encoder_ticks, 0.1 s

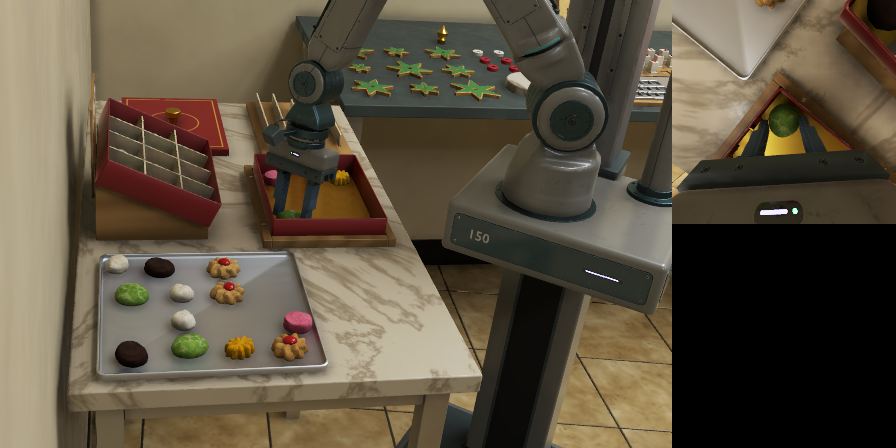R joints 66 32 -1 127 28 19 -87, 250 -365 21, 16 -1 -99, -11 -99 0, 43. Torso joints 565. Base. Camera 1488 283 755, -80 -37 -47, -46 88 10
2799,2407,2036,3496,2369,2263,1054,43,565,0,0,2048

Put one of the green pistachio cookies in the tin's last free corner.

2812,2428,2053,3496,2378,2238,1043,41,565,0,0,2048
